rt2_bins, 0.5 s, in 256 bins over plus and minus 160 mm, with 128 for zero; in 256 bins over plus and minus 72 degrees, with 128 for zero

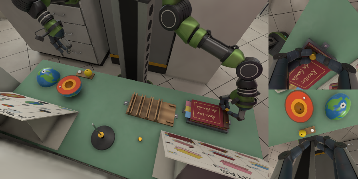R 354 -141 193, 0 0 -100, 0 -100 0, 17, tips 0 -18 145, 12 16 146, -12 16 146. L 249 679 49, -1 -1 -100, 74 67 -1, 9, tips 0 14 130, 12 -11 130, -12 -12 130. Base. Camera 684 418 653, -49 -26 -83, -45 89 -1

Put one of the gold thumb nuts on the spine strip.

0 128 128 128 128 128 128 220 128 128 128 128 128 128 128 128 128 128 126 128 128 127 33 255 128 128 128 128 128 128 128 128 128 128 128 128
